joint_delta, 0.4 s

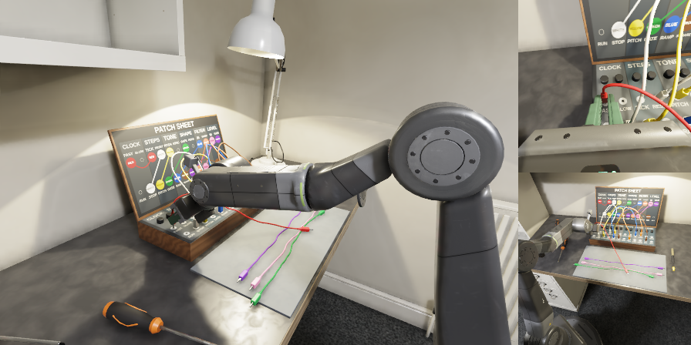R joints -28 30 74 0 29 0, 689 255 831, 66 34 -67, 46 -89 0, 10. Torso joints 135. Camera 66 427 1183, 78 -52 -33, -54 -84 5

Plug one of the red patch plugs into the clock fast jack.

R502505505506492497490
